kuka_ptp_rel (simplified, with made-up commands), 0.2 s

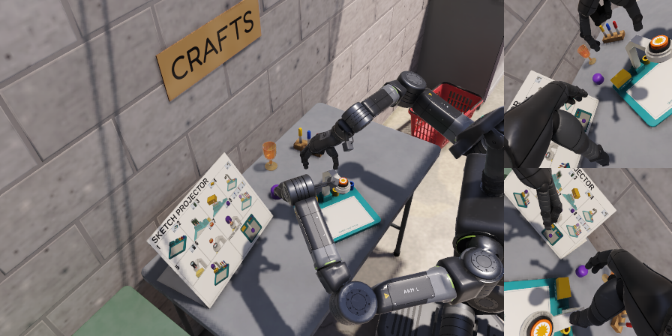R joints 117 28 -83 98 76 -84 61, 542 -44 249, 0 1 -100, 98 19 0, 79, tips 15 -1 124, 24 93 125, 7 94 125, -10 40 66, -21 39 59. L joints 103 41 -68 88 95 -78 -3, 564 142 236, -1 0 -100, -62 79 0, 96, tips 15 12 123, 21 -106 124, 4 -106 125, -13 -107 122, -28 -104 102. Torso joints 187. Base. Camera 239 937 1277, 35 -62 -70, -91 -40 -10

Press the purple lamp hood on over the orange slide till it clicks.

R: PTP_REL {A1 -3.45, A2 -1.18, A3 -1.73, A4 -8.28, A5 -1.29, A6 5.94, A7 -7.78}
R: GRIP(79.4)
L: PTP_REL {A1 0.22, A2 0.06, A3 -0.10, A4 0.40, A5 -0.61, A6 0.07, A7 1.25}
